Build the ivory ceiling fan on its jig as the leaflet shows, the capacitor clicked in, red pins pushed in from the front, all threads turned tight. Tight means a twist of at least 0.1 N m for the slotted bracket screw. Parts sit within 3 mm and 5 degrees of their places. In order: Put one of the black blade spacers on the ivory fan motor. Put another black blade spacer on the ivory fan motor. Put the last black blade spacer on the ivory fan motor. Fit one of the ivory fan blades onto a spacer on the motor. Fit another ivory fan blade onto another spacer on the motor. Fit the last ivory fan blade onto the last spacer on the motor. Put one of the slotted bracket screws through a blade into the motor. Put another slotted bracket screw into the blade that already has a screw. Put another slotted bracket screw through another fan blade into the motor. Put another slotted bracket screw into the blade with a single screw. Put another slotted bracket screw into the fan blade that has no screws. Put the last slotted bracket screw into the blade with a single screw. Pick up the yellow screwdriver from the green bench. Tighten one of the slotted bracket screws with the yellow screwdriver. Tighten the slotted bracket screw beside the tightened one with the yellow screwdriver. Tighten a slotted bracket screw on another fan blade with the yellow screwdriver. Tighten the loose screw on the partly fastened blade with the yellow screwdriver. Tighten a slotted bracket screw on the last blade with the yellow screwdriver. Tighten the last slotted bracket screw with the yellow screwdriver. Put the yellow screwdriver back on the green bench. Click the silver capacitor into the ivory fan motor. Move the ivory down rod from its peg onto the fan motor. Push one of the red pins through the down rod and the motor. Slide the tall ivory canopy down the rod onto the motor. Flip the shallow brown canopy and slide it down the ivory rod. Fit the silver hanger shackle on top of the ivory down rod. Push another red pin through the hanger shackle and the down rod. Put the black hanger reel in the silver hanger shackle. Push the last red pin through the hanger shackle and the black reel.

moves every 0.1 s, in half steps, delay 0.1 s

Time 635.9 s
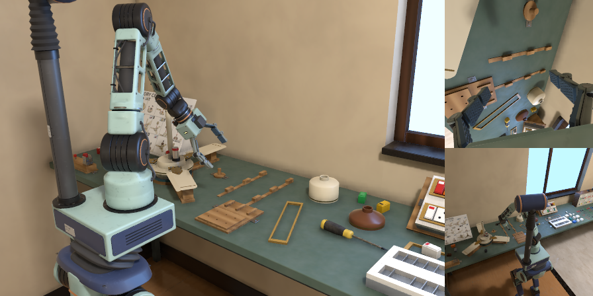C518 R499632634556581515547454575128e442510566

R606498473531556515500
R603502474532556514500
R599504476531556511500
R598504478531556511500
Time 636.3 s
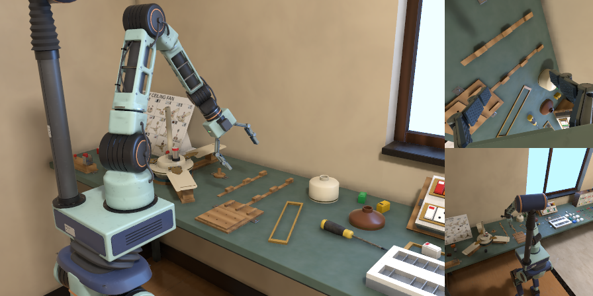C518 R522632628552584511577447535128e450512567

R597506480532556509500
R594508480533556507500
R591510481533556507500
R589512481534556506500
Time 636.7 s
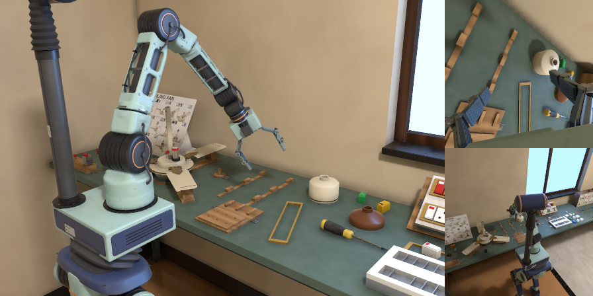C518 R543634624551586510586451485128e460516570

R584514485536556504500
R579514489536554504500
R577518488538554503500
R571522489539552502500
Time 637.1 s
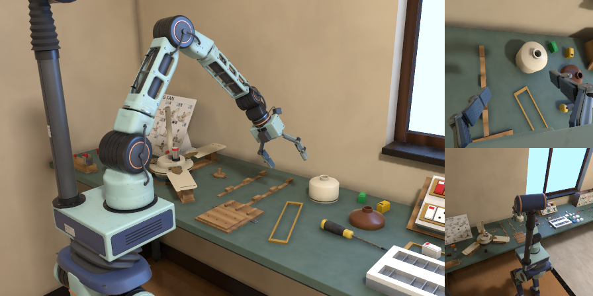C518 R561637621552585512571465439128e469521574

R565524492540552500500
R560526496542550498500
R550526497540544500500
R539528502536538500500
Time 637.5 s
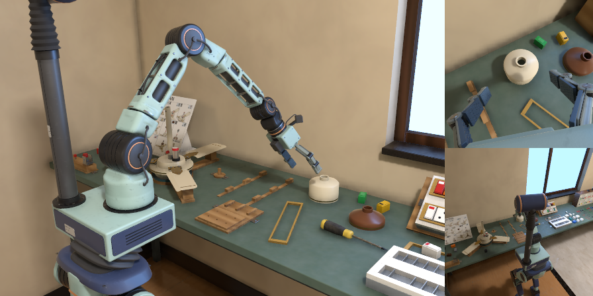C518 R574643620556581518542490410128e476528578

R531528504522524500500
R522528507510508499500
R511516505
hold
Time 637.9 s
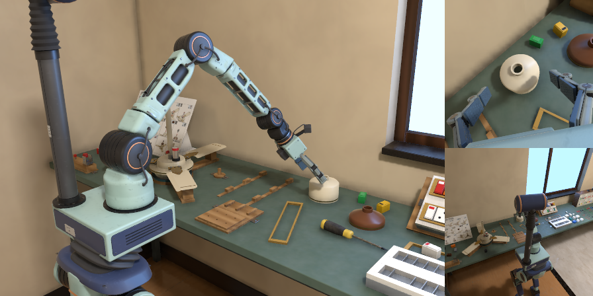C518 R580648620558579520532501405128e480533580

hold
hold
R508514498498502499500
R519526500
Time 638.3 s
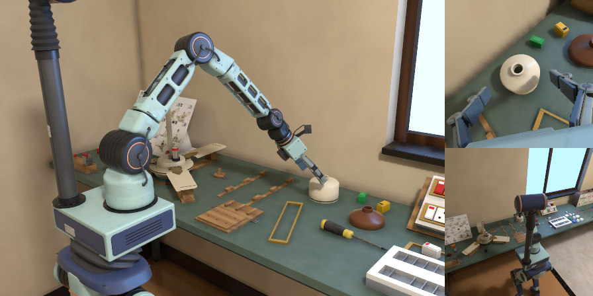C518 R580648620559578520532500405128e480532580

R524534504
R527536506
R528540509
R531542508
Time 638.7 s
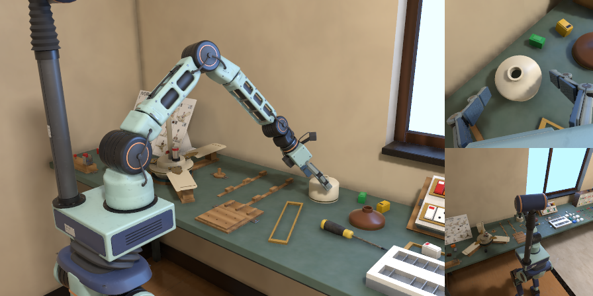C518 R586657622559579519531500405128e486541584

R528536509
R522528507
R512516503
hold
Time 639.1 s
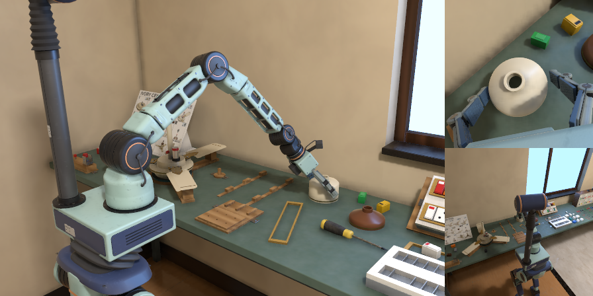C518 R591664623559579519531500405128e491548585

hold
R500500500500500500473
R500500500
hold
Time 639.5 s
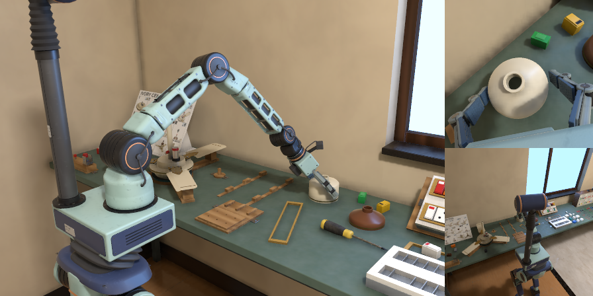C518 R591664623559578519531500405116e491548585

hold
hold
hold
R500496500500500500495
R500478500
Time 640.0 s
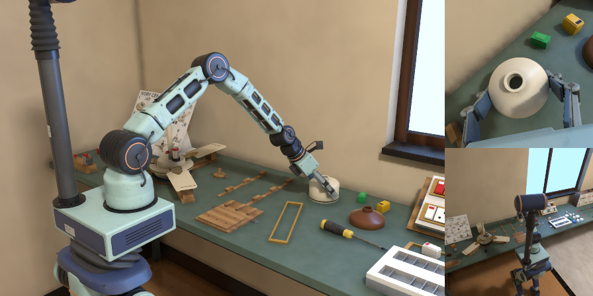C518 R591663623559578519531500405105e491547585

R500458500
R500452500
R500462500
R500478500
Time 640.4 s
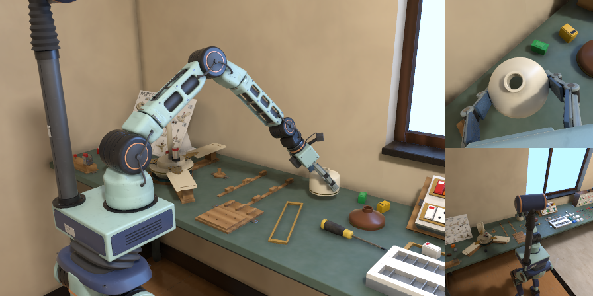C518 R591655623559578519531500405104e489542582

hold
hold
hold
R479490510498494503500
R455478521496490507500
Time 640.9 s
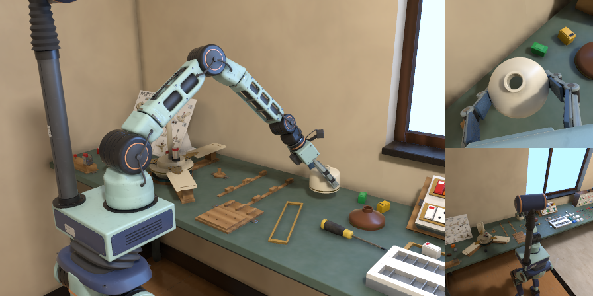C518 R590653623559579519532500405104e488540581

R430464531495486508500
R410460539495484508500
R401452543495484508500
R396448547495482511500
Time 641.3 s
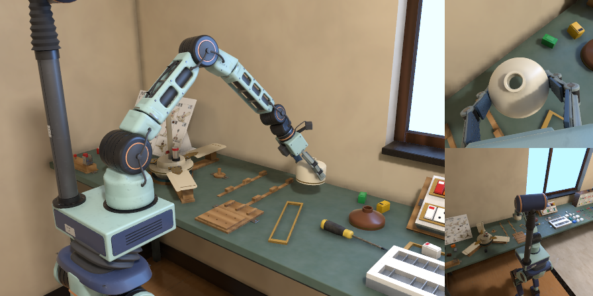C518 R574645631552582522542498409104e479530578

R397448545493482510500
R395448544495482508500
R394446545495482508500
R395444544495482508500
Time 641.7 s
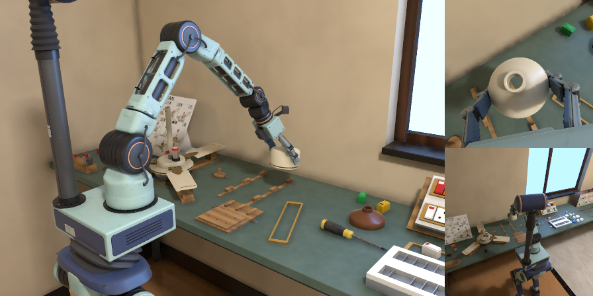C518 R554635639545586525552498415104e470522574

R398446543495482508500
R395444544495480508500
R396444542495480508500
R398442543496480507500
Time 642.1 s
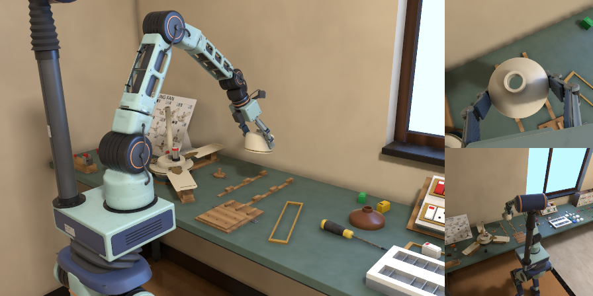C518 R528622650535590528566498425104e458514568

R398442543496478507500
R399444542496476507500
R396442542496476507500
R396442542497476505500
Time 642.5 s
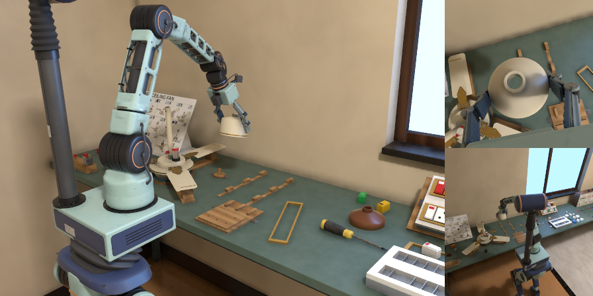C518 R508610658527592529576498435104e453511564

R396442542497474505500
R397442540498472506500
R400444540499472504500
R398444539501470503500
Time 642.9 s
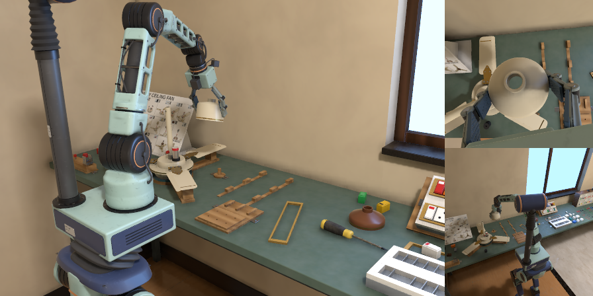C518 R484597667518593532587500452104e448510563

R396444539501466503500
R396446539501464503500
R394452541502460501500
R396464539506458499500
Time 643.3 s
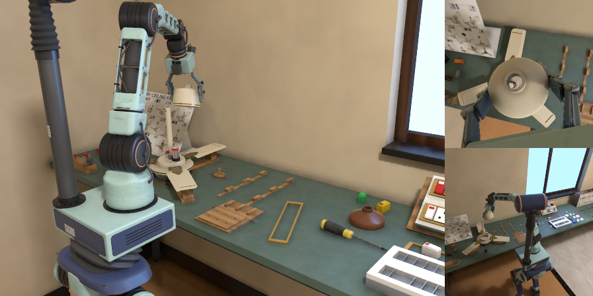C518 R459584676507593535598501479104e445510565

R421506530507462497500
R453554517506470499500
R480580509504484501500
R496582502502496501500
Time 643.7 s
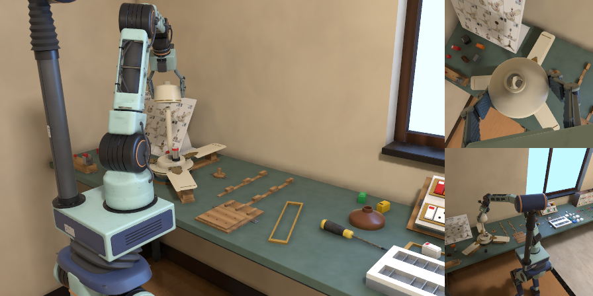C518 R443589682499592539600500504104e444511567

R501564498
R503544499
R501522498
hold
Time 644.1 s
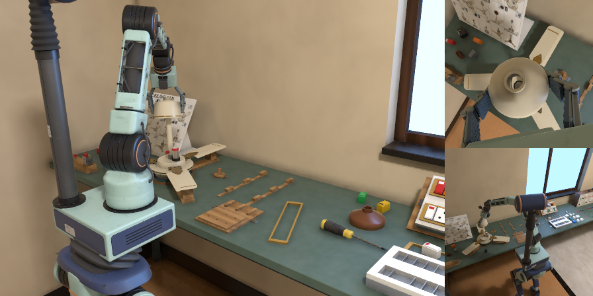C518 R443601682498592540600500505104e445512569

hold
hold
hold
R501504498
R501508498500498500500
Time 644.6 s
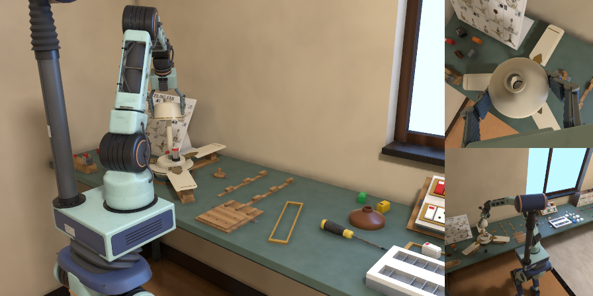C518 R443602682498592539600500505104e445512569

R501512498
R501510498
R501510496
R502508494
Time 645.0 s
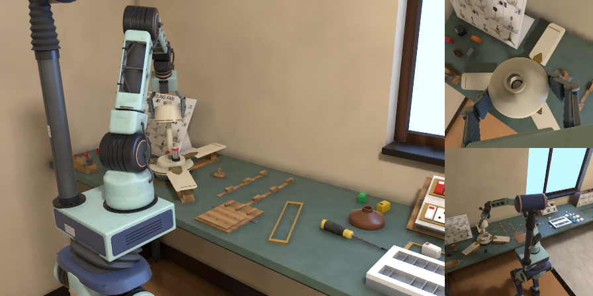C518 R444604681498592539600500506104e445512570

R500506493503498499500
R500504493
R499502497507500500500
R499504502513500502500
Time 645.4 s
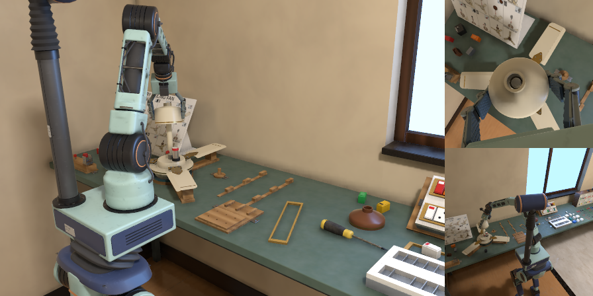C518 R444605680498591542600500506104e445511568

R499504504519500500500
R501504506522500500500
R499506504518500502500
R499508504513500502500
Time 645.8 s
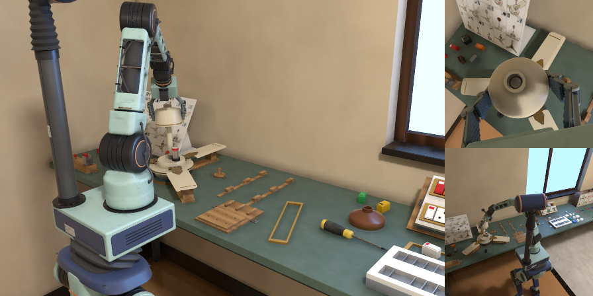C518 R444606681497584555600500506104e445510563

R501510506512500500500
R499510504509500501500
R501508503507500500500
R501508503507500500500
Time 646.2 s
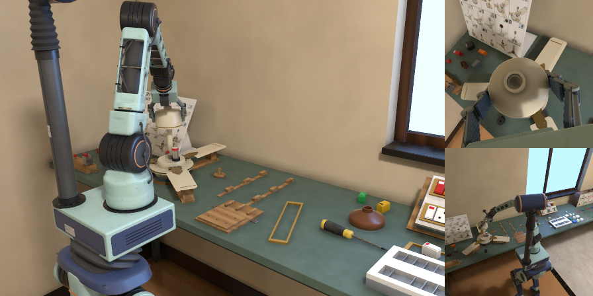C518 R444608682497579561600499506104e446509563

hold
hold
hold
R500520500
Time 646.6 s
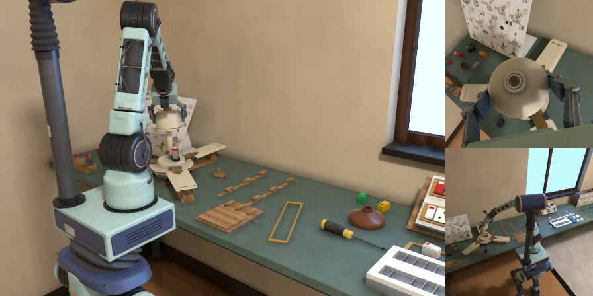C518 R444609682497578562600499506104e446509563

R500542500
R499558502
R500562500
R498566499
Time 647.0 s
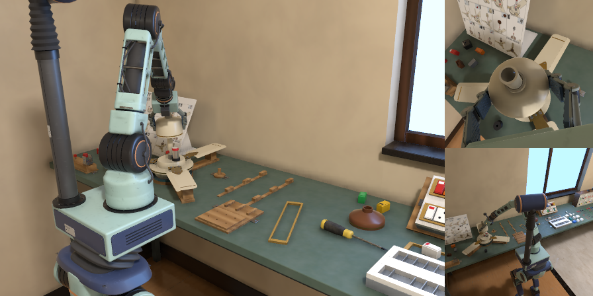C518 R444619682497578562600499506104e447511567

R501566498
R500566500
R500564500
R498558499
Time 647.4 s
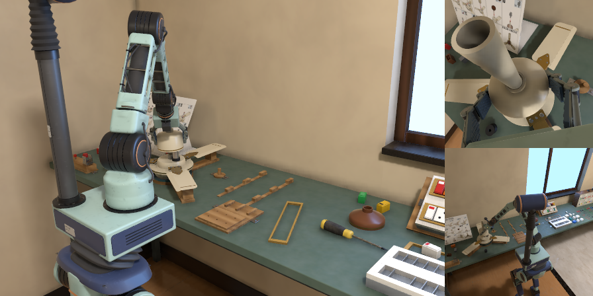C518 R444635682497578562600499506104e448517578

R501544498
R500528500
R500516500
R500508500
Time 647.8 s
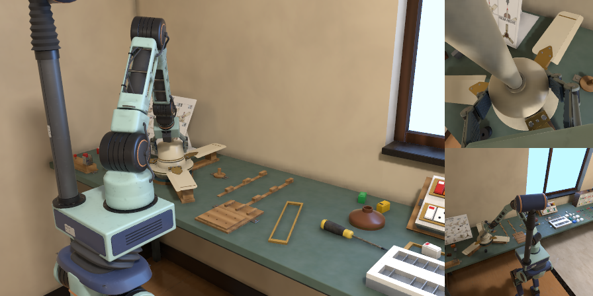C518 R444642682497578562600499506104e448520582

hold
hold
hold
R500500500500500500517
hold
